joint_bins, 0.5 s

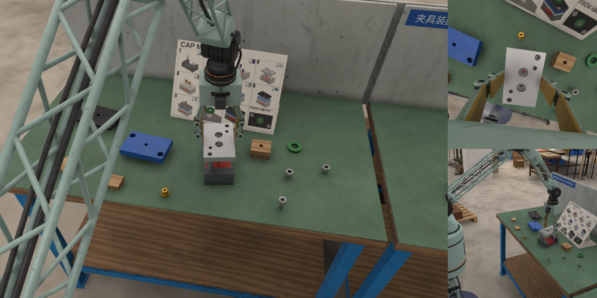R joints 10 48 97 1 35 -21, 840 -137 139, 0 1 -100, 19 -98 0, 99. Torso joints 253. Base. Camera 10 -265 943, 69 9 -71, 15 -99 2

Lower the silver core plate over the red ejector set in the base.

128 131 128 128 125 128 130 128 128 128 128
